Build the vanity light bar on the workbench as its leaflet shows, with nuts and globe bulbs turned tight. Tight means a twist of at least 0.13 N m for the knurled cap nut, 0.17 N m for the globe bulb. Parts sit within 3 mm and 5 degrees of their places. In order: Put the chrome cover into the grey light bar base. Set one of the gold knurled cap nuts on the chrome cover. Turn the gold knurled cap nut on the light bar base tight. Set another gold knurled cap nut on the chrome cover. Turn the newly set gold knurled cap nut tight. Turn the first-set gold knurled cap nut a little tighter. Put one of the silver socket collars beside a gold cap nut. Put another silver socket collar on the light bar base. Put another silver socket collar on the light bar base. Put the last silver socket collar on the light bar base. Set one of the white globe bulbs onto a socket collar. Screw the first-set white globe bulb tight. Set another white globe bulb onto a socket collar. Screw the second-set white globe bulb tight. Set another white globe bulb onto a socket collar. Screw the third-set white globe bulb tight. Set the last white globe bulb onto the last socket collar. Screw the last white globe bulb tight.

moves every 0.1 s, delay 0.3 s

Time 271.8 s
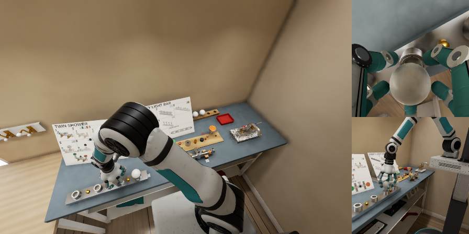C546 R415704320494600500547503412060t500462646i536488647m522531646r478531647l464488646e478561297

hold
hold
Rt500501500i498500500r501498500l501500500
R501499500500503500500t500505500i495501500m498497501r503495500l504501500
R501499500500509500500
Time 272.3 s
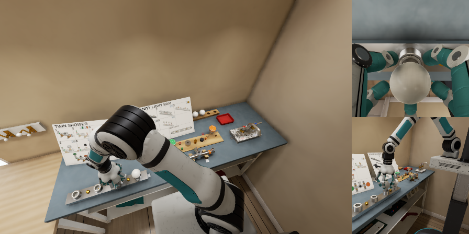C546 R415704320500600500581500441060t500462646i536488647m522531646r478531647l464488646e476563296

R502499499500517500500t500505500i495502500m498496500r503495500l504502500
R502499499500532500500t500505500i495502500m497495500l504502500
R501499499500545500500t500501500i499501500m499499500r501499500l501500500
R501499499500550500500t500504498i495502498m496495498r504493497l505501498
R501499499500550500500t500507497i489504495m493491495r508488494l510503496
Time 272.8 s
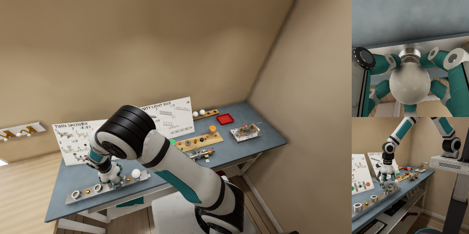C546 R415704320500600500568500426050t500467647i531490647m520528647r481526647l468490646e476563296

R501499500500551500500t500510495i486505493m491488493r510485492l514504494
R501498500501551500500t500509496i487505494m492490494l512504495
R501498500501551500500m492490495
R501498500500551500500
R501498500500551500500
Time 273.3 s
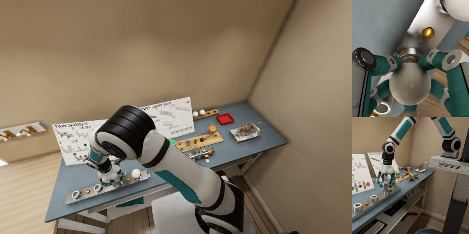C546 R415705320500600500480500402045t500470646i529490646m519525646r482525646l471491645e476563297

R502498500500551500500
R502498500500551500500
R502498500500551500500
R502498500500551500500
R502498500500551500500
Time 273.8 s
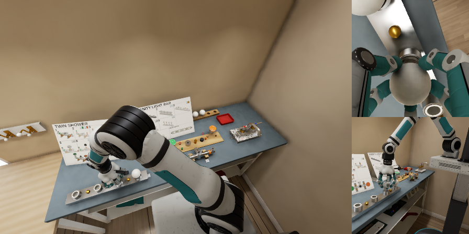C546 R415705320500600500408500460045t500470646i529490646m519525646r482525646l471491645e476563297

R502498500500551500500
R502498500500551500500
R502498500500551500500
R502498500500551500500
R502498499500551500500
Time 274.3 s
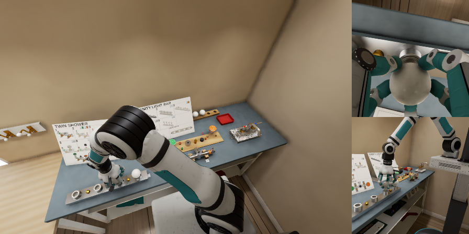C546 R415705320500600500415500553045t500470646i529490646m519524646r483525646l471491645e476563297

R502498499500551500500
R502497499500551500500i488506494m491491495r508486493
R502498499500551500500
R502498500500551500500
R502497500500551500500
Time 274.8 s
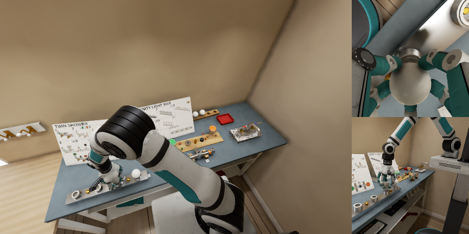C546 R415705320500600500495500600045t500469646i529490646m519524646r483525646l471491645e476563297

R502497499501551500500
R502497499501551500500
R501497499500551500500
R501497499500551500500
R501497499500551500500
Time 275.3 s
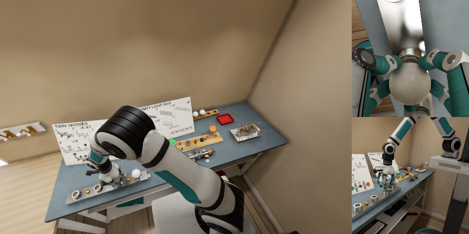C546 R415705320500600500579500561045t500469646i529490646m518525646r482524646l471490645e476563296

R501497499500537500500
R501497500500517500500
hold
hold
hold
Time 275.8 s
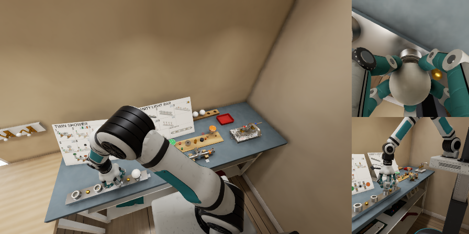C546 R415705319500600500599500485045t500469646i529491645m518525646r482524646l471490645e476563296

R501497499
R501496499
R501495499
hold
Ri488504495r510487493l511505495
hold
hold
R502499499
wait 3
R501497499500499500500t500505498i493503497m495494497r506492496l507503497
R501495499t500501500i499500500m499499500r501499500l501501500
R501495499500498500500t500499500i501500500m500501500r500501500l499500500
R501496499500495500500
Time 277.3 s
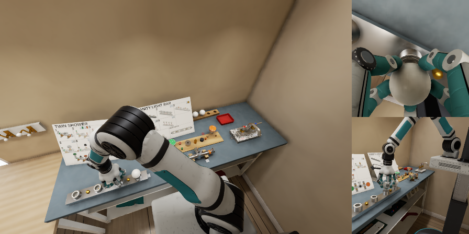C546 R415705320500600500599500484045t500469646i529491646m518525646r482525646l471491645e476563297

R501497500501490500500t500499499i500500499m500500499r500500499l500500499
R501498500500482500500i500500499m500500499r500500499l499500499
R502499499500468500500t500496500i503498500m502502500r498502500l497499500
R502499499500454501500t500497500i504498500m503503500r498502499l496499500
R502499499500448500500i503499500m502502500r499502500l497499500
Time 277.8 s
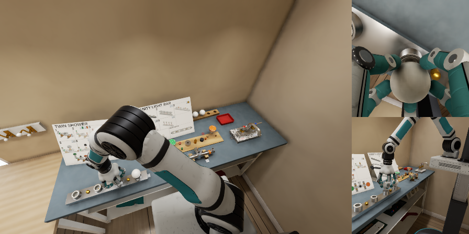C546 R415704320500600500600500496050t500467646i531490646m519527646r480527647l469490646e476563296

R502499500500447500500t500499500r499503500l498499500
R501499500500447500500t500498501i501500501m501501501l498500501
R501499499500447500500i501500501l499500501
R501499499500447500500l499500501
R502499499500447500500i501500500
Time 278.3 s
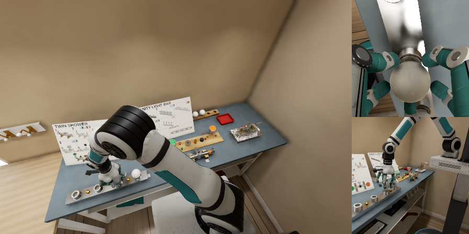C546 R415704320500600500566500575056t500464645i534489646m521529646r479530646l465489646e476563296

R502499500500447500500
R501499500500447500500
R501499499500447500500
R501499499500447500500
R501499499500447500500
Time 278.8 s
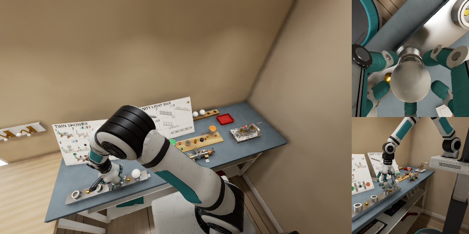C546 R415704320500600500472500596059t500463646i536489646m522530647r478531646l464488647e476563296

R501499500500448500500
R502498500500448500500
R502498499500447500500
R501499499500447500500
R501499499500447500500
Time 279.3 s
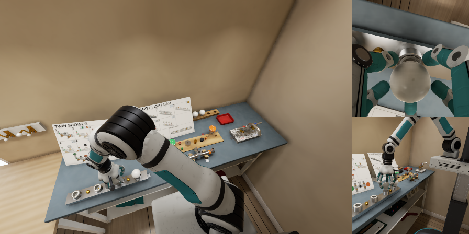C546 R415704320500600500404500529059t500463646i536489646m522530647r478531646l464488647e476563296

R501499499500447500500
R502499499500447500500
R502499500500447500500
R501499500500447500500
R501499499500447500500
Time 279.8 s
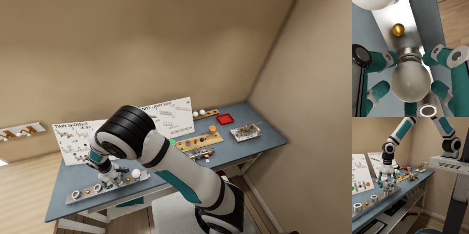C546 R415704320500600500424500435059t500463646i536489646m522530647r478531646l464488647e476563296

R501499499500447501500
R501498499500447501500
R502498500500447500500
R502499499500447500500
R501499499500451500500
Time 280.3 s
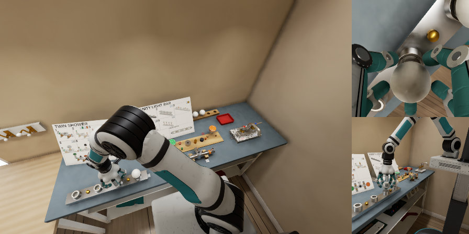C546 R415704320500600500514500401059t500463646i536489646m522530647r478531646l464488647e476563297

R501499499500469501500
hold
hold
hold
hold
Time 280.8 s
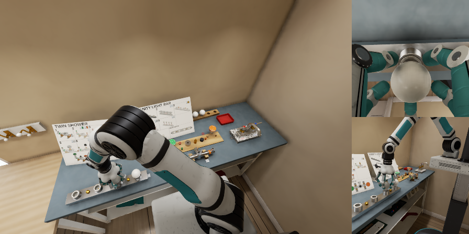C546 R415704320500600500580500440059t500463646i536489646m522530647r478531646l464488647e476563296

hold
R502500499
R502501499
hold
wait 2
Rt500503500i497501500m498497500r502497500l504501500
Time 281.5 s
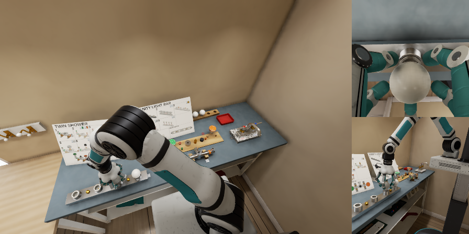C546 R415705319500600500579500439059t500463646i536489646m522530647r478531646l464488647e476563297

R501498500501502500500t500504500i496501500m497496500r502496500l505501500
R501498500501509500500t500504500i496501500m497496500r502496500l505502500
R501499499500518500500t500504500i496501500m497496500r503496500l505502500
R501499499500532500500t500504500i496501500m497497500r503496500
R502499500500546500500t500501500i498501499m498498499r501498499l503501499
R502499500500552500500t500505498i493502497m495494497r504493497l509502496
R502499499500553500500t500508496i488505495m492489494r508489494l514504494
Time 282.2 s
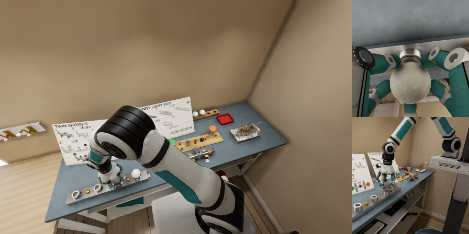C546 R415705320500600500570500429050t500467646i532490646m519526647r481527647l469490647e476563296

R501499499500553500500t500509495i487505494m492488493r509488493l515504493
R502498499500554500500t500509496i488505495m492489494r508488494
R502498499500554500500
R502498499500553500500
R502498499500553500500t500508497i488506495m492490495
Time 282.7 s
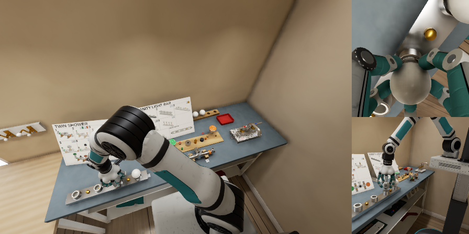C546 R415705320500600500484500401045t500469646i529490646m518524646r482525646l471491646e476563296

R501498499500553500500
R501498499500553500500
R501498499500552500500
R501498500500551500500
R501498500500551500500
